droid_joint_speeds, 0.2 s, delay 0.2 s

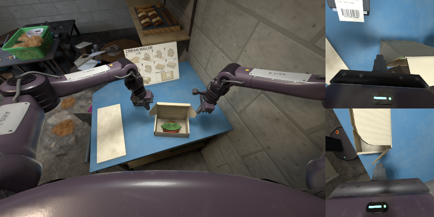R joints 93 47 -116 93 -57 9 50, 504 -209 173, 1 21 -98, 100 -6 0, 0. L joints 79 29 -95 80 -69 1 136, 529 89 174, -1 -21 -98, -6 -98 21, 0. Torso joints 866. Base. Head 0 56. Camera 129 -1 764, 56 0 -83, 0 -100 0

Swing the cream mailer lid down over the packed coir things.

[-0.05, -0.15, 0.07, -0.03, -0.02, -0.03, 0.13, 1.00, -0.09, -0.26, -0.03, -0.28, 0.08, -0.03, -0.02, 1.00, -0.004, 0.000, 0.000, 0.00, 0.00, 0.00]
